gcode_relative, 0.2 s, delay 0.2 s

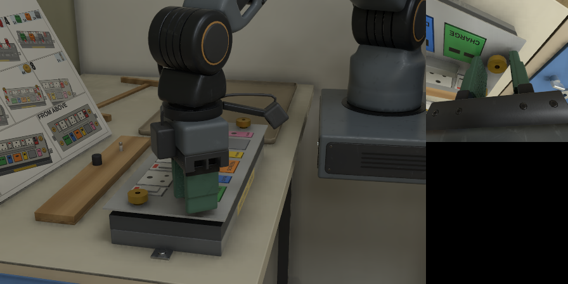R 329 492 76, 0 0 -100, -52 86 0, 35. Base. Camera 189 1116 381, 17 -92 -35, -98 -18 -1

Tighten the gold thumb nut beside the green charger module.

G91 G1 X0.0 Y0.0 Z0.0 A0.0 B0.0 C1.6 S0.0
